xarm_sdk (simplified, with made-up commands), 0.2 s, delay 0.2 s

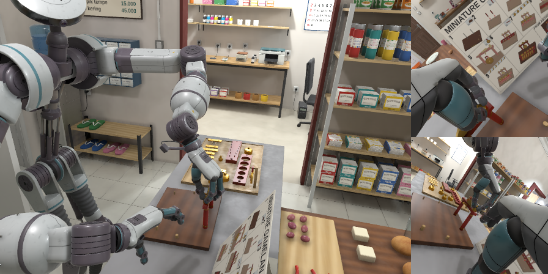R 619 -354 995, 22 43 -87, 37 79 49, 119, tips 21 -14 152, 30 130 154, 6 130 154. L 694 -140 1012, 0 1 -100, -96 28 0, 3, tips 23 -47 152, 33 -69 153, 8 -71 154. Base. Camera 909 -969 1620, -24 88 -41, 96 28 4
right.set_servo_cartesian([618.7, -354.2, 994.8, 150.9, 0.6, 154.3])
right.set_gripper_position(850)
right.move_thumb(21.3, -13.6, 151.9)
right.move_index(29.9, 129.6, 153.6)
right.move_middle(5.8, 130.3, 154.5)
left.set_servo_cartesian([694.3, -140.5, 1012.1, -179.9, 0.6, -106.2])
left.set_gripper_position(22)
left.move_thumb(22.8, -46.7, 151.8)
left.move_index(33.1, -68.9, 152.8)
left.move_middle(8.0, -71.3, 153.6)
base.move(0.0, 0.0, 0.0)

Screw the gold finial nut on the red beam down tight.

right.set_servo_cartesian([620.0, -354.7, 993.9, 151.0, 0.5, 154.4])
right.move_thumb(21.2, -13.5, 151.9)
right.move_index(30.0, 129.5, 153.6)
right.move_middle(5.7, 130.2, 154.5)
left.set_servo_cartesian([694.6, -139.7, 1006.1, -180.2, 0.0, -139.4])
left.set_gripper_position(0)
left.move_thumb(22.8, -64.7, 144.7)
left.move_index(32.1, -63.9, 150.8)
left.move_middle(8.1, -62.3, 149.6)
base.move(-0.1, 0.1, 0.0)
